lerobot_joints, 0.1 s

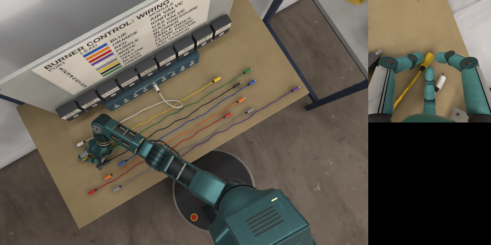R joints -30 46 42 41 -102 -7, 493 429 22, 6 78 -63, 89 24 39, 24, tips 0 -21 152, 18 10 152, -17 10 152. Torso joints 631. Base. Camera 269 62 1281, 11 -6 -99, -51 -86 0
{"j1.pos": -30.0, "j2.pos": 46.5, "j3.pos": 42.1, "j4.pos": 41.3, "j5.pos": -102.5, "j6.pos": -6.9, "grip.pos": 17, "thumb_x.pos": 0.0, "thumb_y.pos": -20.9, "thumb_z.pos": 152.2, "index_x.pos": 17.9, "index_y.pos": 10.4, "index_z.pos": 152.1, "middle_x.pos": -17.3, "middle_y.pos": 10.0, "middle_z.pos": 152.2, "t1.pos": 631.0, "forward.pos": 0.0, "left.pos": 0.0, "turn_left.pos": 0.0}

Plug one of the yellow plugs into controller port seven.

{"j1.pos": -30.3, "j2.pos": 48.1, "j3.pos": 37.3, "j4.pos": 40.5, "j5.pos": -99.7, "j6.pos": -8.8, "grip.pos": 17, "thumb_x.pos": 0.0, "thumb_y.pos": -21.7, "thumb_z.pos": 152.9, "index_x.pos": 18.1, "index_y.pos": 10.6, "index_z.pos": 152.5, "middle_x.pos": -16.9, "middle_y.pos": 9.9, "middle_z.pos": 152.1, "t1.pos": 631.0, "forward.pos": 0.1, "left.pos": 0.0, "turn_left.pos": 0.0}
